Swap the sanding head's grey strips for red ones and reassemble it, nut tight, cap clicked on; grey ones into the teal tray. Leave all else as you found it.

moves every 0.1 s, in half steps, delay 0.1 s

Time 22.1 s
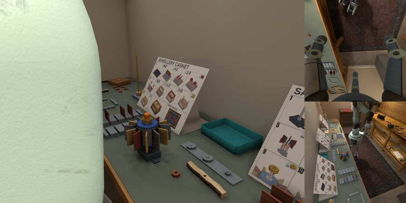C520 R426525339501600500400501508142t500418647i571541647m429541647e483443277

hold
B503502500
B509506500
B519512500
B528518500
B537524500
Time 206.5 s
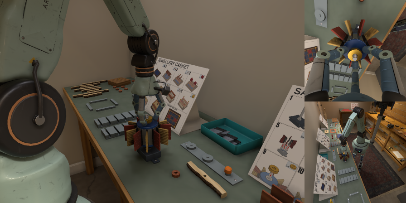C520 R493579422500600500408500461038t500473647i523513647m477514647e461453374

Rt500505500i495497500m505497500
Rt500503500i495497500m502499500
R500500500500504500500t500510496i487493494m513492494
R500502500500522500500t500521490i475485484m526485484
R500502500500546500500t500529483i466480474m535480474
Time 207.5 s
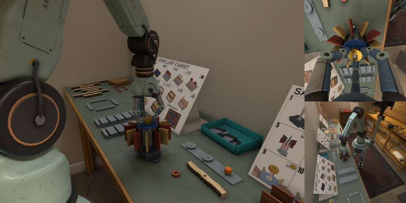C520 R493579422500600500406500535029t500477646i519512646m481513646e461453374

R502498499500610500500
R501498497500608500500
R499498498500610500500
R499498498500608500500
R499498498500610500500t500526485m531478476
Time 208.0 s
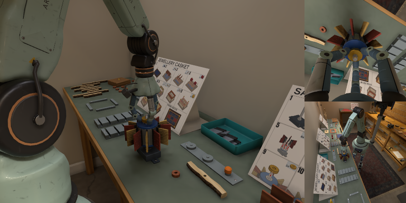C520 R493579423500600500481500598029t500478646i519512646m481513646e461453374

R499498498500610500500
R499498498501608502500
R499498498501608502500
R499498498500610500500
R499498498500610500500
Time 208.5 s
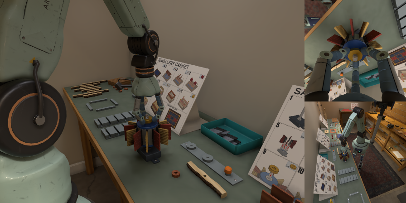C520 R493579423500600500575500567029t500478646i519512646m481513646e461453374

R499498498500610500500
R499498498500608500500m531477476
R499498498500604500500
R499498498500586500500i467482476m529476477
R498498501500564500500
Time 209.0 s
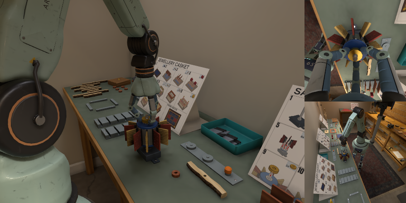C520 R493580422500600500597500474029t500477646i521509646m484514646e461453374

R499498503500534500500i464485475m525474477
R499498503500512500500
Ri462487476m523471478
hold
Rt500521490i470490483m522478483
Rt500507497i489496496m507492496
Rt500499500i501500500m499500500
Rt500497500i502501500m497501500
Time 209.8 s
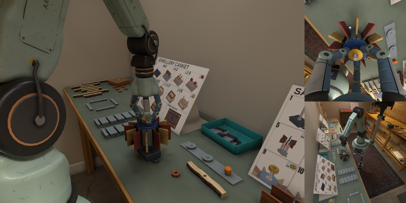C520 R493579422500600499589499454031t500477646i524508647m485516646e461453374

Rt500495500i503502500m496502500
Rt500492500i505506500m490501500
R500500500t500494500i503506500m490501500
Rt500498500m492499500
Ri500502500m497498500
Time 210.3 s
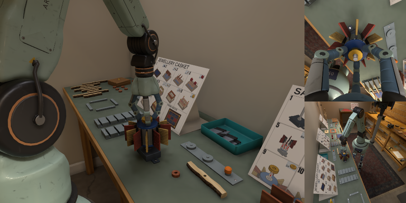C520 R493579422500600499589499454047t500468646i528514647m474518646e461453374

Ri499501500
hold
hold
R500492500
R500482500
R500468500
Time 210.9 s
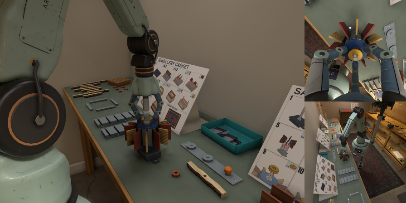C520 R493578422500600499589499454047t500469646i527516647m473516646e460452373

R504456498t500504501i496498500m503498501
R518446491
R539448481t500504500i496498500m504498500
R572476465500502500500t500503499i496498499m504498499
R600512453t500509497i489494496m511494496
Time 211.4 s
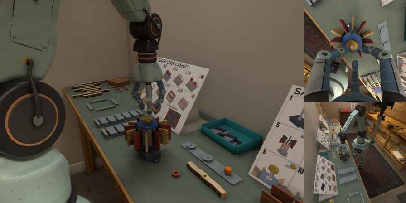C520 R499566419500600500589500454039t500473647i523514647m476514647e459449366

R609540449t500503499i496498499m504497499
R606556448t500507498i492495497m509495497
R601564448t500497502i505502502m496502502
R603568447t500496502
R601572448
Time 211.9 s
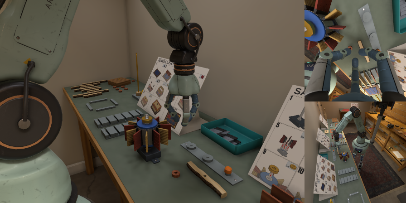C520 R527579405499600500588501453025t500478646i518510645m482510645e478457371

R598574450499502498500
R591574453
R582570458
R559552471
R536532482
